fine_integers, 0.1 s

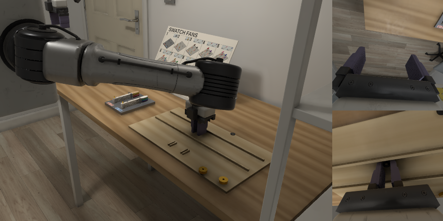R 513 -254 20, 0 -1 -100, 2 -100 1, 16. L 332 443 304, 0 0 -100, 0 -100 0, 94. Base. Camera -146 -890 538, 56 70 -44, 78 -63 0
51323,-25447,2000,31362,317,31,1623,33177,44279,30409,31414,9,9,9400,0,0,0

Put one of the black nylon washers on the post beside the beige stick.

51244,-25382,2500,31341,325,39,1375,33162,44297,30421,31417,7,10,9400,2,19,-1
